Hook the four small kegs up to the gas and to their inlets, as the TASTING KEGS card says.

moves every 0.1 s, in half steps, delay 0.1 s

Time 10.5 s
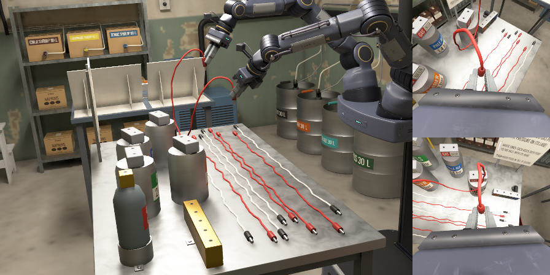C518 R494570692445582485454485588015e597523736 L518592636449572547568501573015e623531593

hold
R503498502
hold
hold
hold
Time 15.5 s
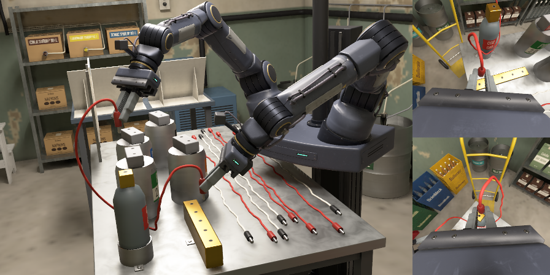C518 R443574506459572444418498557015e497525611 L490616492429570507510500599015e599541513

R504570497 L510582506
R501564503 L507568504
R501550503 L505552503
R501532503 L502532501
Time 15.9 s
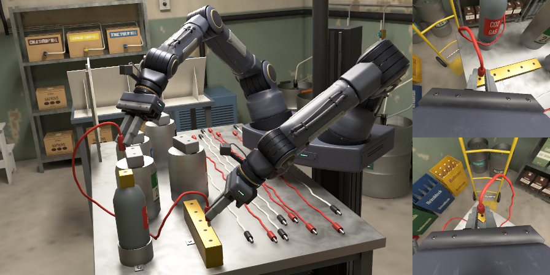C518 R443589504458571443419500559015e497528608 L492634493429570507510500599015e598552508

R503520504 L501518503
R501508503 L501508503
hold
hold
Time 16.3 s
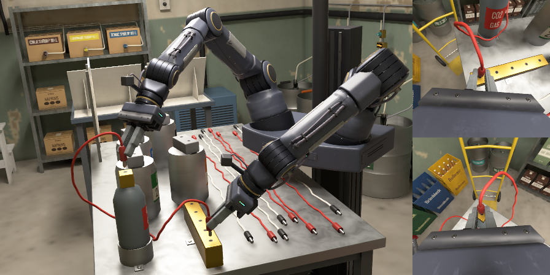C518 R443594504458571443419500559015e497529607 L492639493429570507510500599015e598555507

hold
hold
R501502503 L499502502500502500500
R501506503 L500506500
R501510503 L500510500
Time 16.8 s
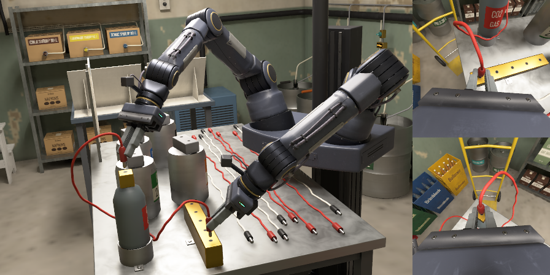C518 R443595504458571443419500559015e497529607 L492639493429570508511500599015e598556507

R503510504 L501510503
R503510504 L501510503
R501510503 L501510503
R501510503 L501510503
